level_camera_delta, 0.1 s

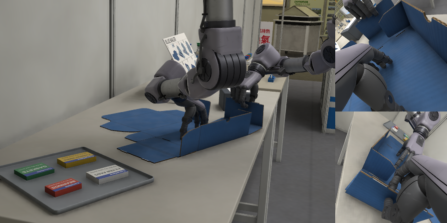R 274 361 1520, -10 99 -10, -73 -14 -67, 0, tips 16 28 111, 20 42 105, 5 45 64, -12 42 56, -28 40 51. L 96 406 1378, 0 100 3, -64 2 -77, 96, tips 16 9 123, 26 -105 124, 5 -106 125, -16 -106 122, -40 -102 103. Base. Camera 1242, 1 24 97, 100 -3 0

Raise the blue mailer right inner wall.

R492483489497499503499t503525484i499486487m500500500r500500500l500500501 L502516493497499500499t504499500i500500500m500493500r500500500l500500500 B500500500
